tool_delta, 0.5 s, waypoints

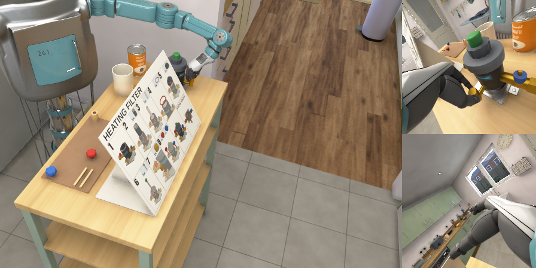R -670 600 938, 99 6 -11, -10 -14 -98, 96, tips 15 -12 123, 21 106 124, 4 106 125. L 42 1048 1403, -16 97 16, 72 0 70, 10, tips 17 -27 125, 15 -62 125, 6 -44 65. Base. Camera 1126, 6 70 71, 100 -8 0

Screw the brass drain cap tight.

R500500499 L500501500510500454507t500505500i500494500m500500502
